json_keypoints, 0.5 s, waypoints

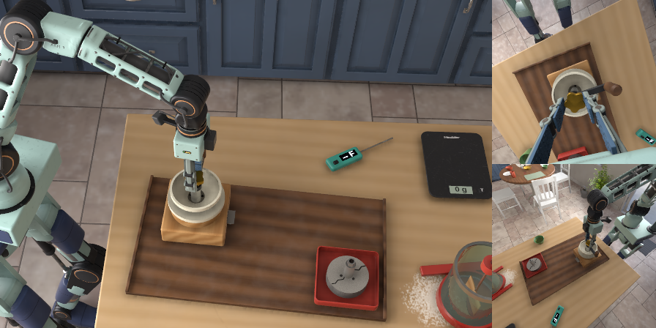R 486 101 1115, -1 0 -100, -6 100 0, 42. Camera 828 -855 2551, -13 57 -81, 97 25 2
{"arm": {"points": [487.0, 101.5, 1234.6, 487.9, 70.4, 1114.6, 484.2, 132.4, 1114.6]}}

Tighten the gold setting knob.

{"arm": {"points": [486.1, 102.1, 1234.4, 463.2, 87.7, 1114.6, 508.4, 115.3, 1114.3]}}
